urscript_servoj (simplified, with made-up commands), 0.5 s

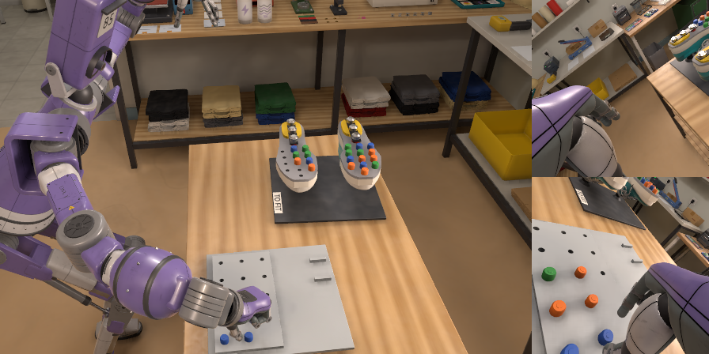R joints 117 71 -73 38 119 -84 -76, 509 -578 57, 2 2 -100, 74 67 3, 22, tips 15 21 124, 15 73 125, 7 44 74, -10 40 66. L joints 159 70 -67 104 95 -110 35, 421 331 358, 0 0 -100, -100 0 0, 96, tips 15 12 123, 21 -106 124, 4 -106 125, -13 -107 122. Torso joints 297. Base. Camera 494 -1205 911, 7 79 -60, 100 -10 -1
right: servoj([2.0341, 1.2473, -1.2763, 0.6706, 2.0752, -1.4662, -1.3321])
right: rq_move(195)
right: set_thumb([0.015, 0.021, 0.124])
right: set_index([0.015, 0.073, 0.125])
right: set_middle([0.007, 0.044, 0.074])
right: set_ring([-0.010, 0.040, 0.066])
left: servoj([2.7828, 1.2217, -1.1702, 1.8228, 1.6528, -1.9269, 0.6139])
left: rq_move(0)
left: set_thumb([0.015, 0.012, 0.123])
left: set_index([0.021, -0.106, 0.124])
left: set_middle([0.004, -0.106, 0.125])
left: set_ring([-0.013, -0.107, 0.122])
set_torso([0.297])
set_base([0.000, 0.000, 0.0000])

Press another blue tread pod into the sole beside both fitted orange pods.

right: servoj([1.9667, 1.2449, -1.2664, 0.6712, 2.1059, -1.4238, -1.3597])
right: rq_move(218)
right: set_thumb([0.015, 0.026, 0.124])
right: set_index([0.015, 0.066, 0.125])
right: set_ring([-0.010, 0.040, 0.065])
set_base([0.000, 0.000, 0.0002])
